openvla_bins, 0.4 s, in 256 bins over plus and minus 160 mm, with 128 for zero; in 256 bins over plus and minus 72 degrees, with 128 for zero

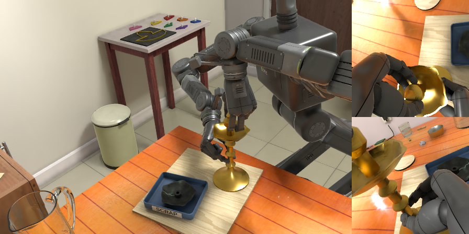R 162 124 1024, 63 69 -35, -74 42 -52, 4, tips 15 34 124, 16 60 125, 7 45 63, -10 43 56, -22 42 51. L 153 10 943, 2 55 83, -21 -81 55, 27, tips 17 -25 124, 24 -68 125, 5 -66 125, -10 -43 56, -22 -42 51. Base. Camera 758, -10 -84 -53

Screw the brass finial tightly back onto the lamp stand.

129 128 128 128 128 128 0 128 128 128 128 128 128 128 128 128 128 128 128 128 128 128 128 129 129 129 131 130 30 128 128 128 128 128 128 128 128 128 128 128 128 128 128 128 128 128 128
